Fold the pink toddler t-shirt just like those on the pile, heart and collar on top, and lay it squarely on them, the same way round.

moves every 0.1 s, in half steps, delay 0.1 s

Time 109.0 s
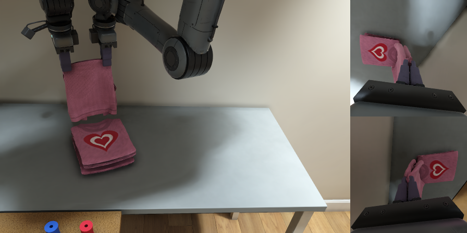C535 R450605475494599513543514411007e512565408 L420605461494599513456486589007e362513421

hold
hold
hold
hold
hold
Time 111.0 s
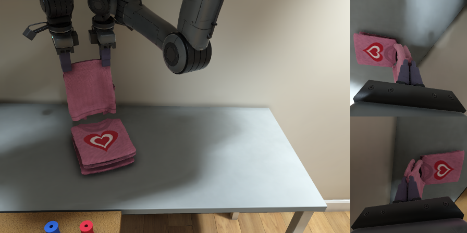C535 R446609481494599513544514411007e511564415 L417609466494599513456486589007e363513422

R497520503 L499520503501498502500
R500522500501500502500 L500522500
R500522500503500501500 L500522500503500501500
R499520498503498501500 L498520501
R501516497503498501500 L500516496503500501500
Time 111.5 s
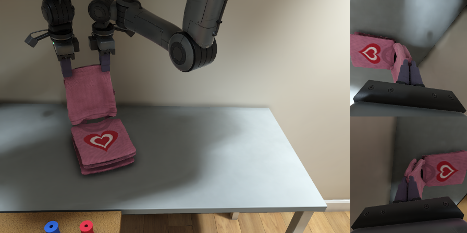C535 R446614481493599514544515412007e516564419 L417614466493599514456485588007e364515422

R503512492503500503500 L505512491
R505508487 L505508487503498501500
R508506482503500501500 L508506484504498500500
R511506478503500501500 L509508479505500502500
R512508476503500503500 L512508476
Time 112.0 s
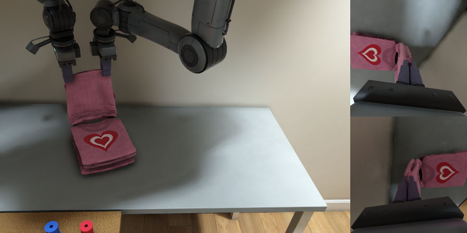C535 R447616477492598517544518412007e523565418 L419617462492598517456481588007e364518420

R512510476 L514508475503500501500
R513508478503498501500 L510510477503500501500
R510512477505498502500 L510512477503500503500
R509514479508500503500 L511514478506500504500e506508500
R511518480508500503500 L513518478508500503500
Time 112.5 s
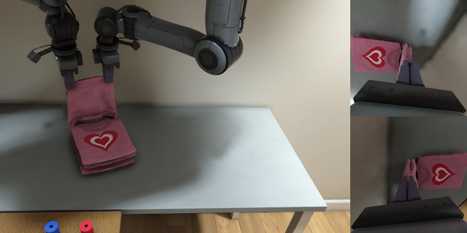C535 R451620470489597522544524413007e534564420 L422620455489597521457476587007e365521419

R511520478506500504500 L509520479508498503500
R512522476506500504500 L510522477508498503500
R510522477506500504500 L512522476508500503500
R510522477508500503500 L512522476506500504500
R510522477508498503500 L511522478506500504500
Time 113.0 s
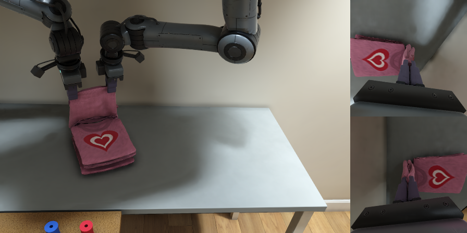C535 R453626464487595528542531415007e547559430 L425626449486595527457469585007e367526417

R510514487 L505514487
hold
hold
hold
R500500500
hold
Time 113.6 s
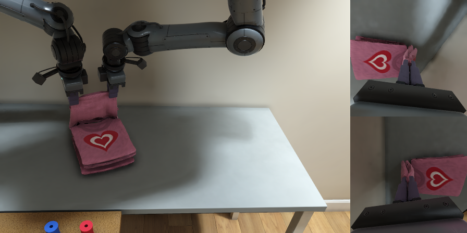C535 R454627462485595529543532416007e549557433 L426627448485595529458468585007e368527417

R502504495503500501500 L504504494503500501500
R507514484506502504500 L508514484508500503500
R512520476509502505500 L514522475510500504500
R513522473511500506500 L513524473510500504500
R511522474511500506500 L512522476510500504500
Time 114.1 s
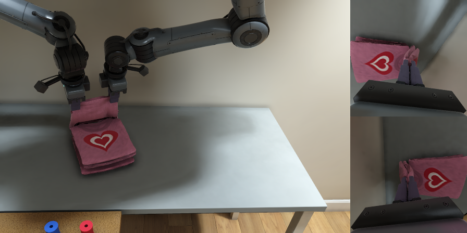C535 R456631457482592535541539417007e552552442 L428631443483592535459461582007e370531415

R512524476510500504500 L512522476510500504500e522514502
R513524473510498504500 L513522473511500506500
R513524473509498505500 L511524474511500506500
R513524473509500505500 L513524473510500504500
R511524474510500504500 L511522474510500504500
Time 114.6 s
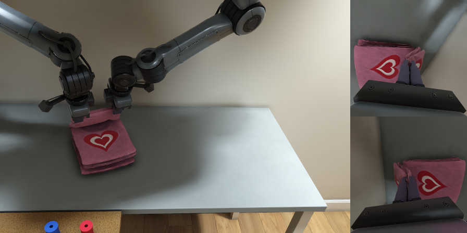C535 R460639450478587544539549422007e548549450 L432638435478587545461450577007e377535415

R511524474511500506500 L513524473510500504500
R513524473511500506500 L511526474510498504500
R513524473510500504500 L513524473510498504500
R511524474510500504500 L513522473509500505500
R511522474510500504500 L511522474509500505500
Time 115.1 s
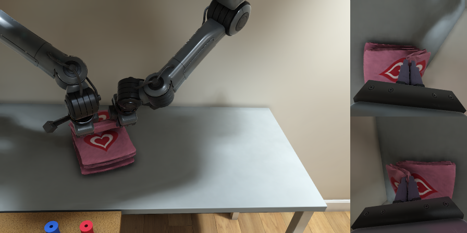C535 R463645443474581552536558427007e538552450 L435645429474581552463442573007e385541414

R512520476510500504500e477522470 L512522476510500504500
R510518477510500504500e490524459 L510520477510500504500
R511518474508500503500e498524453 L512518476509500505500
R510516477508500503500e505522453 L511516478506500504500
R509514479508500503500e506520452 L509514479506500504500
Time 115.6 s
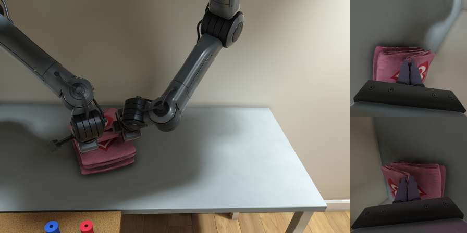C535 R466650436470575559534566433007e536558440 L438650422470575559466434567007e394547410

R510514481508500503500e505518455 L509512479508500503500
R511514480508500503500e503514460 L509512479508500503500
R507510484e499510470 L509510485
hold
R500500500501500502500
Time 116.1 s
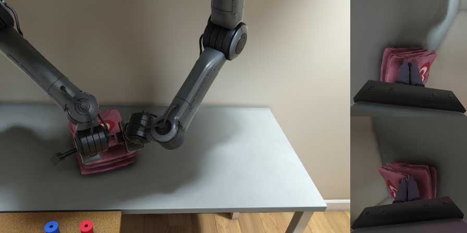C535 R468653432469572562532569436007e536561431 L440653418469572562467431564007e400550407

hold
hold
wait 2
R503502497 L501502497
R504502494 L502502495
R507502491 L505504491
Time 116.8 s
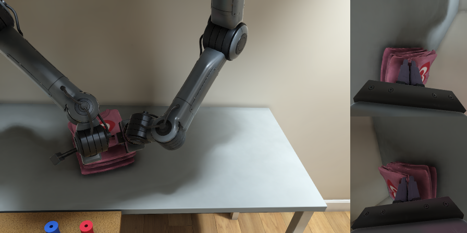C535 R468653432469572562532570436007e537561430 L440653418469572562467431564007e400550407

R508504488e508504484 L505504491
R508504488e511504480 L507504491500500500500
R508504488e510504483 L506504489
R507504491 L505504491
R507502491 L505506491
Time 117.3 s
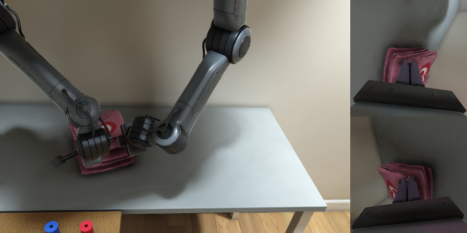C535 R470654430468572562532570436007e539562427 L441653416469572563468430564007e401551406

R504502494
hold
hold
hold
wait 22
R501494502499500498511 L500496500497500499511
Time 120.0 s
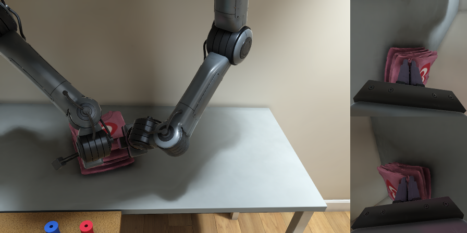C535 R470654429468571562532570436007e539562426 L441654416469571563468430564007e402551406

R498488505498500496523 L499490503497500499523
R497488508 L497490508497500499500
R495490509500500500535 L495490509497500499535
R496490510 L495490509
R496490510500500500529 L493490509500500500539
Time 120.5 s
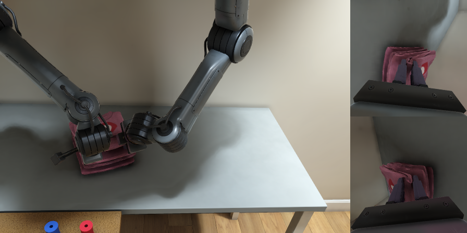C535 R469651431469572562533569436041e540561429 L440651417469573561467431565031e398550407

R496490510 L496490510
R498494505 L497492508
R499496498 L501496497
R504498488e507502486 L504498490
R506498483497500499500e512502482 L508500482
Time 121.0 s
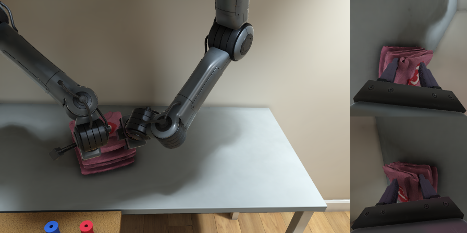C535 R469649431469572562533569435055e540561429 L440649418469573562467431565055e396549408

R508498484e513500484 L508500482497500499500
R507498484497500499500 L507498486495500498500
R507500484495500498500 L505498485
R507498484495500498500 L507498484495500498500
R507498484495500498500 L507498486495500498500
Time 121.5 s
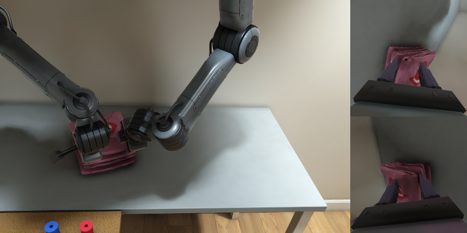C535 R471648426471576559534566433055e543561426 L442648413471576558466435568055e396550406

R507498484494500496500 L507496486494500496500
R507496486492500497500 L507496484492500497500
R507496484492500497500 L505496485492500497500
R505496487491500495500 L507496484491500495500
R505496485490500496500 L507496484491500495500
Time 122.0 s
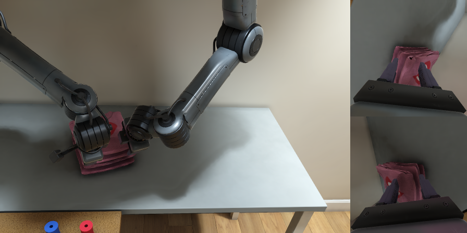C535 R473647422474581552536559428055e545560427 L444647409474581553464441572055e393550405

R506496489491500495500 L506496489490500496500
R505498491494500496500 L503498492
R498498496
hold
hold
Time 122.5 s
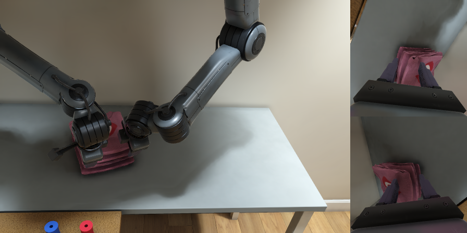C535 R474647421475583550538555426055e547559428 L445647407475583549463445574055e391550404

hold
hold
R502502499
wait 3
R504488498495500498505 L500488494494500496505
R507476497490500496510 L499476487489500494510
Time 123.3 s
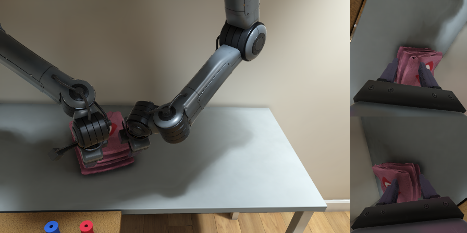C535 R474646420476584548538554425055e548559428 L445646407476584548462446575055e389550403

R507470497489500494500 L495472487489500494500
R509472494489500494510 L494472485489500494515
R509472496489500494500 L494472485489500494500
R510472498488500496505e517486521 L495474487489500494505
R511472500488500496500 L494474490489500494500
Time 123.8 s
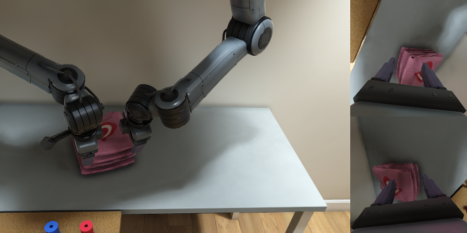C535 R477638420481590538540543419075e553555433 L443638403481590538459457581075e378549398

R511472500489500494503 L494472490489500494503
R511472500489500494500 L493472488490500496500
R513474501490500496503 L491474489490500496503
R516474502491500495500 L492474490491500495500
R512474504491500495503 L487474490491500495503
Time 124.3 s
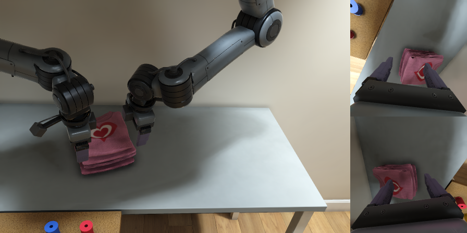C535 R480630420485595529543532415081e560551437 L441630400486595529457468585081e368550385

R512474504491500495500 L487474490491500495500e483508438
R516476502490500496503 L487474490492500497503e490512428
R517476504490500496500 L487474490492500497500e495512418
R517474506490502496503 L485474489490500496503e501510407
R514474507492500497500 L484474493490500496500e510512397
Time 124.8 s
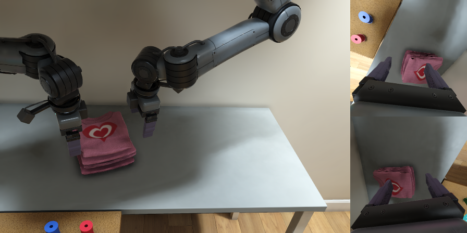C535 R484624421490597521544523413091e571546431 L438624397490597521456477587090e365553363

R518476508491500495504 L484474493491500495504e525510391
R517474510490500496500 L483474494492500497500e542510386
R519476510491500495500 L483476494492500497500e554506389
R514488507 L487486495e538502433
R504496509 L493494503500498500500e512500482
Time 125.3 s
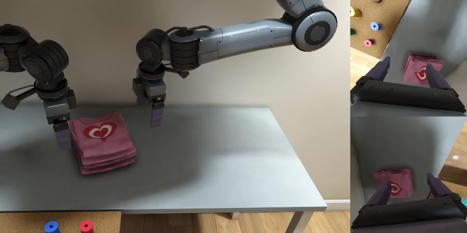C535 R489617422494599512545514412094e580544412 L433617395495599512456487589094e375555335

Le501500502
hold
hold
L500500500
hold
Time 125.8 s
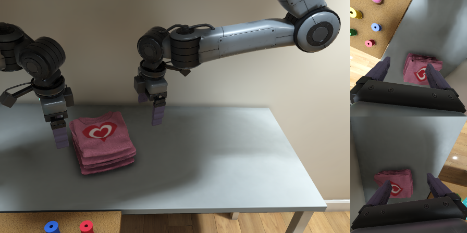C535 R489617423494599513544514412094e580544412 L433617395494599513456486588094e375555335

hold
hold
hold
hold
hold
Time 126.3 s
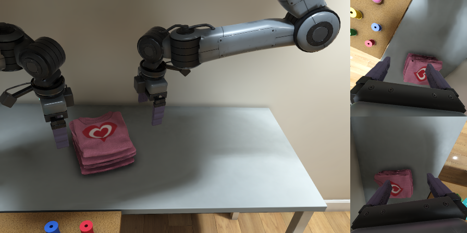C535 R489617423494599513544514412094e580544412 L433617395494599513455486588094e375555335

hold
hold
hold
hold
hold
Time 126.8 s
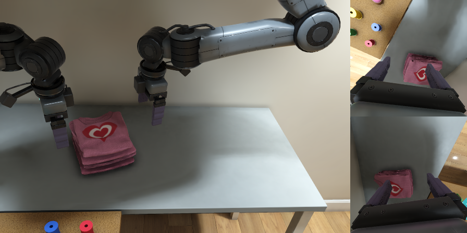C535 R489617423494599513544514412094e580544412 L433617395494599513455486588094e375555335

done
